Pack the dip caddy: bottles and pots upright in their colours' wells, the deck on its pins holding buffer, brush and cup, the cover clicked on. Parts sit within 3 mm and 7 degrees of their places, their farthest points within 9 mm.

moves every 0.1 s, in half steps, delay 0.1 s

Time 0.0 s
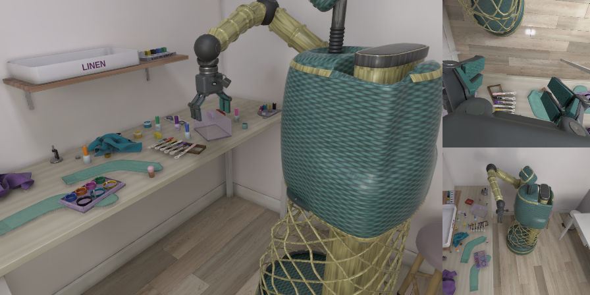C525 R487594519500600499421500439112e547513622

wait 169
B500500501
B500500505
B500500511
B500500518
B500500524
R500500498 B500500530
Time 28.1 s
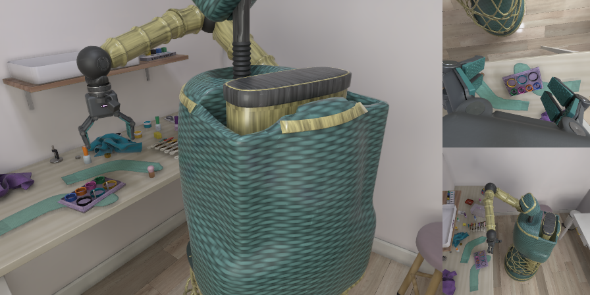C525 R413594468500600499411500454112e490513559

R494488540502522502500e523500517
R493484552502526502500e527504523
R491480565502532502500e537500524
R494478576502540502500e546498528
R499474588502546502500e552498531
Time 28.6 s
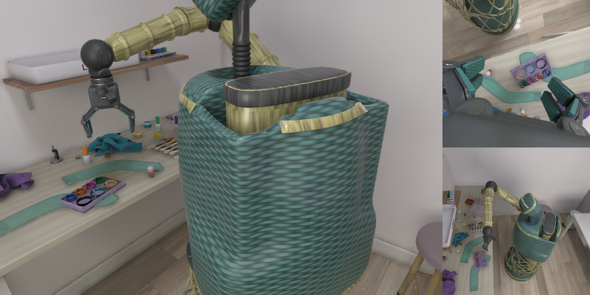C525 R411590481499600501403499475112e497513563

R501472598502550502500e558498533
R504472606502554504500e564500533
R510472614502558504500e570502532
R516470619500560502500e574502532
R522470623500562502500e578502530
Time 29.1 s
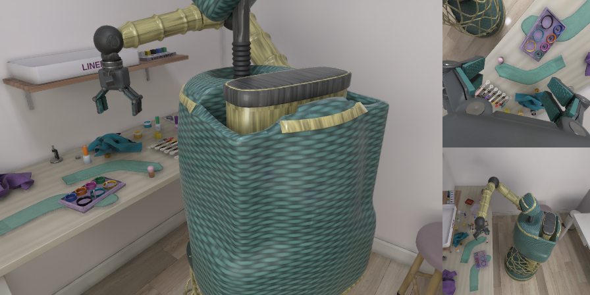C525 R412583509497600503403497525112e514513573

R531472629500566502500e580506530
R539474628500566502500e584508528
R545476628500566502500e583510526
R551478626500566502500e583512522
R556480621500566502500e585514520
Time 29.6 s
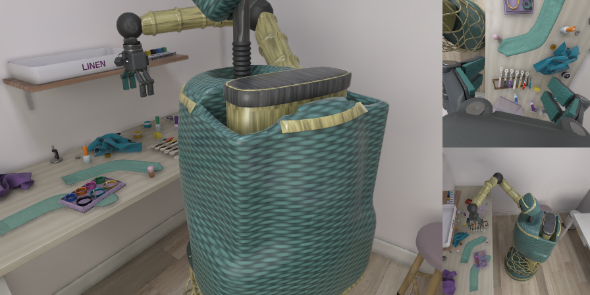C525 R421576544497600503436496577112e537516581

R562482615500564500500e581514516
R566486609500560500500e577514512
R565488601498558500500e573516510
R565492591498554500500e566516507
R562494581498548498500e562514505
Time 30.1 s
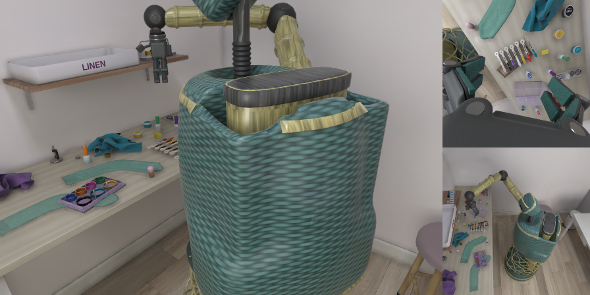C525 R438571576498600502491497600112e559520585

R560496571498544498500e556514503
R555498561498540498500e550512501
R547500552500532498500e542512500
R538498540500526500500e534510500
R530500530500520500500e528506499
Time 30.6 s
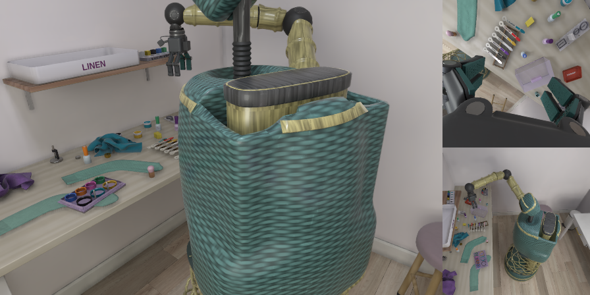C525 R454571595499600500531500595112e574524586

R521500519500514498500e516504499
R513500509500508498500
hold
hold
hold
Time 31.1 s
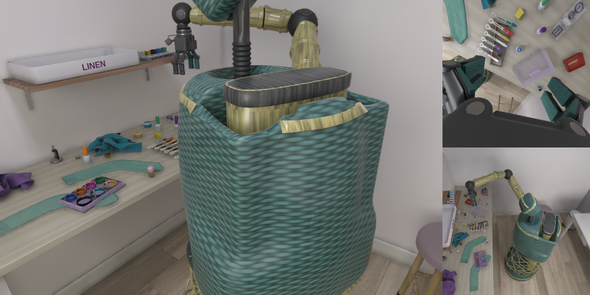C525 R460571600500600500543500590112e579526586

R498500500
hold
R498500500
hold
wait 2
R498504498
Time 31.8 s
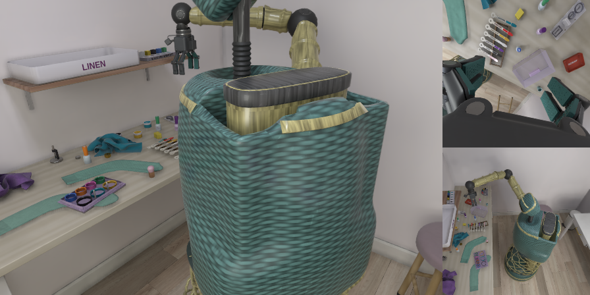C525 R459571600500600500542500591112e578526586

R498512498e500514500
R500526500e500528500
R500538500e502538500
R500548500e502542500
R500550498e502544502
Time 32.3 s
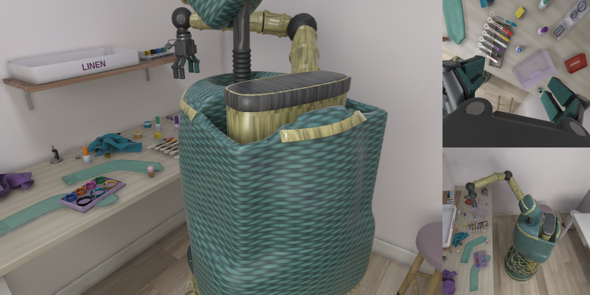C525 R459578600500600500542500591112e578534586

R500540498e500540500
R500538500e500540500
R498540500e500542500
R498540500e500540500
R500538498e500540500
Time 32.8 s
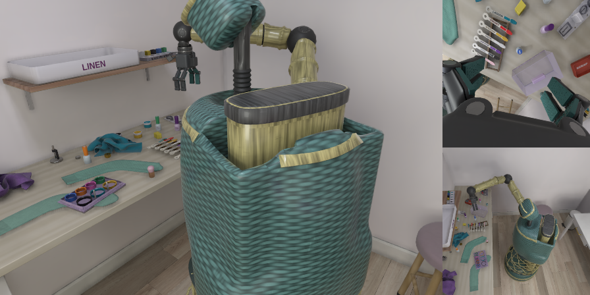C525 R459589600500600500542500591112e578543587

R500538498e500540500
R500540500e500540500
R500538500e500538500
R500536498e500538500
R498536498e500538500
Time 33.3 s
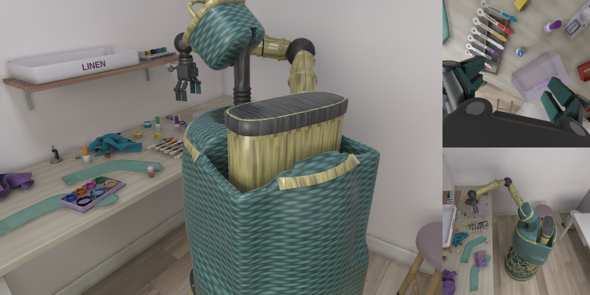C525 R459600600500600500542500591112e578554587

R498536500e500538500
R500526500e500534498
R500512500e500520498
hold
hold
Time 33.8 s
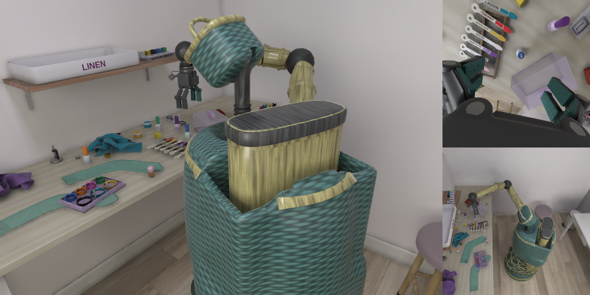C525 R459608600500600500542500591112e578563586

hold
hold
R485492511502500506460
R467484524505500512460
R446492541509500520460
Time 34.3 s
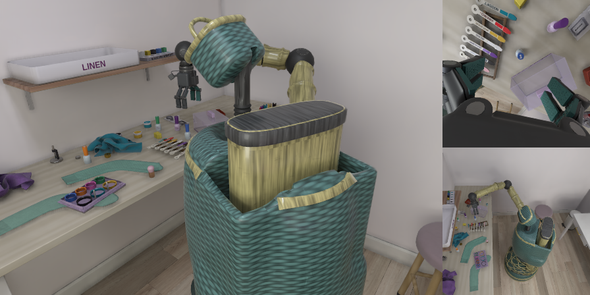C525 R457606602497600501542500591108e577562587

R431506554513500527460
R423518560514500529463
R421526560514500531500
R421534562516500531500
R423538560516498531500e481546521
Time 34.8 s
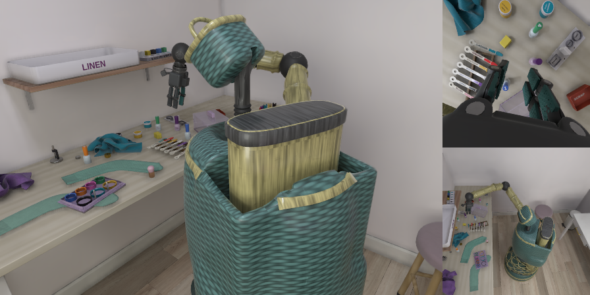C525 R437610617473595512542501591040e570569590

R425540560516498531500e481550521
R425542558516500531500e481548519
R427536556514500529500e477544517
R433528550513500527500e477542515
R450518539511500521500e481532511
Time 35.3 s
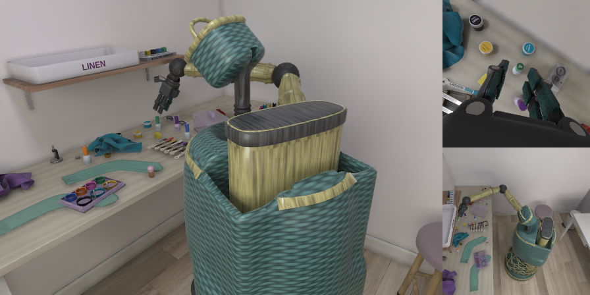C525 R419620631451584522542501591040e565579595

R467508526507500516500
R483502513
hold
hold
R500500498502500500500
